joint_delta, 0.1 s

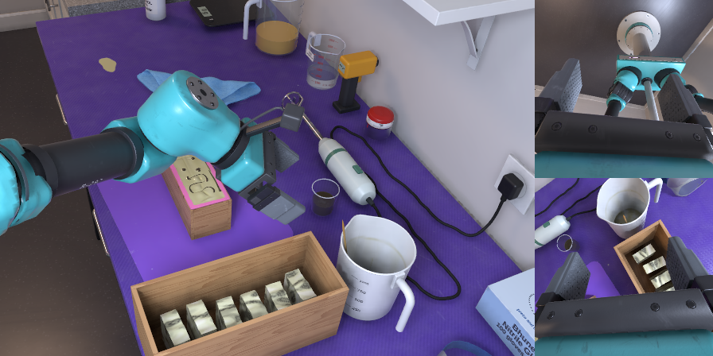R joints -12 35 88 -80 50 -87, 794 -267 270, 61 -45 -65, -60 -80 0, 94. L joints -31 13 71 -18 106 20, 488 212 506, 0 0 -100, -13 -99 0, 94. Camera 377 -672 827, 50 53 -69, 77 -63 7

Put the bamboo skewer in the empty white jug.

done
